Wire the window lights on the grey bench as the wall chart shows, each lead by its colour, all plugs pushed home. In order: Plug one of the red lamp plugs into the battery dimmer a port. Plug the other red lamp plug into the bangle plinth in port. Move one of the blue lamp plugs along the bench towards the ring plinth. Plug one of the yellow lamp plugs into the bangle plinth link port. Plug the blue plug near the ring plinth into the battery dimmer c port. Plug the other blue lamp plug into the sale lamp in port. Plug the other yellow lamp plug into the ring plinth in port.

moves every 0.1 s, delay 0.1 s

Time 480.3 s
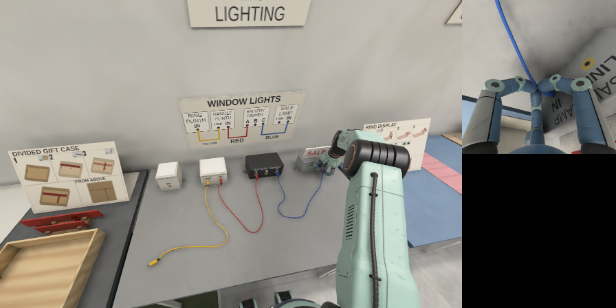C543 R629669398508599514479488597005t500488633i511501631m491500632e588571320 E491543

R499500503t500504498i497501498m503502498
R500500502t500499499i501504500m498504500
R500499502t500494500i505506501m493507501
R499497501t500492500i507507501m491508501
R499492500t500493500i506507501m492509501
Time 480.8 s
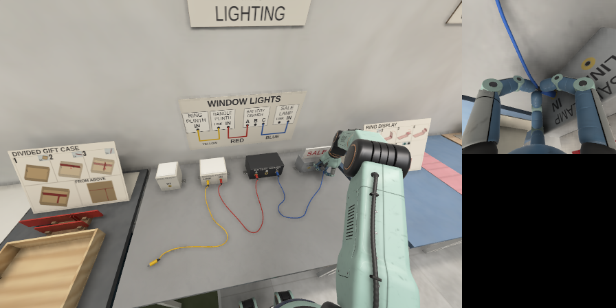C543 R629669398508599514479487597012t500484632i514504632m488502631e588570320 E491543

R500486498t500497501i503505501m493508502
R498480490t500499500m496508501
R494476481i500501500m499503500
R482477472499496500500m502500500
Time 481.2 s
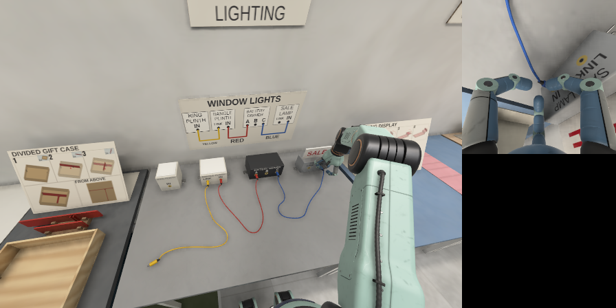C543 R628663395508599515479487597026t500480633i517511633m481512633e587565317 E491543

R469482466499492501500m502498500
R459488466498488501500t500501500
R456493469497486501500
R455495471497486502500
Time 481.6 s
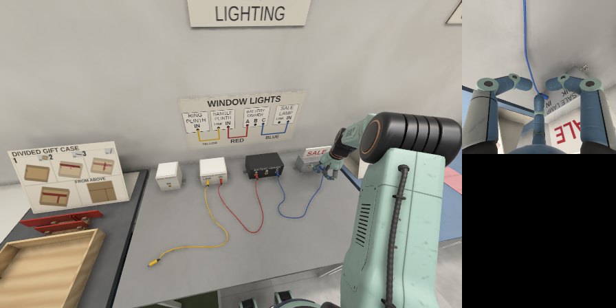C543 R614656381505599515466488593025t500480632i517510632m482510633e579546309 E491543

R453497472498486502500
R452498473498486502500
R451498473497485502500
R451499474497485502500
